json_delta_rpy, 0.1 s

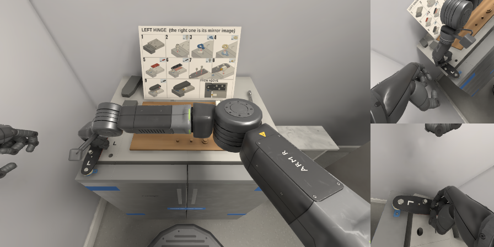R 413 312 6, 4 10 -99, 39 91 11, 0, tips 13 36 107, 19 56 109, 7 45 63, -10 43 56, -22 42 51. L 298 396 133, 0 0 -100, -97 26 0, 17, tips 17 -24 107, 17 -70 108, 6 -43 74, -10 -40 66, -21 -39 59. Base. Head 0 43. Camera 126 4 468, 65 0 -76, 0 -100 0

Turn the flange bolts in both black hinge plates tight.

{"right": {"rotation": {"roll": 0.0, "pitch": 0.0, "yaw": -0.4}}}
